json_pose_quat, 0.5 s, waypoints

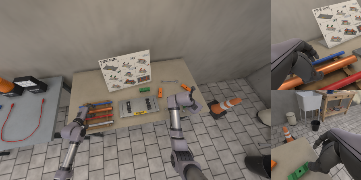R 469 -414 152, 44 -25 -86, -63 -77 -10, 26, tips 15 18 124, 23 75 126, 5 44 74, -11 41 66, -27 38 59. L 443 323 68, 35 -36 -87, -94 -16 -31, 38, tips 15 -20 124, 23 -74 125, 5 -73 125, -11 -40 66, -27 -37 60. Base. Head 0 63. Camera 223 0 853, 45 0 -89, 0 -100 0
{"right": {"position": [0.469, -0.414, 0.152], "rotation": [0.043, 0.905, -0.338, 0.257], "gripper": 0.026, "thumb": [0.015, 0.018, 0.124], "index": [0.023, 0.075, 0.126], "middle": [0.005, 0.044, 0.074], "ring": [-0.011, 0.041, 0.066], "little": [-0.027, 0.038, 0.059]}, "left": {"position": [0.443, 0.323, 0.068], "rotation": [0.015, 0.717, -0.647, 0.259], "gripper": 0.038, "thumb": [0.015, -0.020, 0.124], "index": [0.023, -0.074, 0.125], "middle": [0.005, -0.073, 0.125], "ring": [-0.011, -0.040, 0.066], "little": [-0.027, -0.037, 0.060]}, "base": [0.000, 0.000, 0.000], "head": [-0.001, 1.099]}

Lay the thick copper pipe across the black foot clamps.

{"right": {"middle": [0.005, 0.044, 0.073], "ring": [-0.012, 0.041, 0.065]}, "left": {"position": [0.452, 0.315, 0.030], "rotation": [0.015, 0.718, -0.647, 0.258], "middle": [0.005, -0.074, 0.125]}}
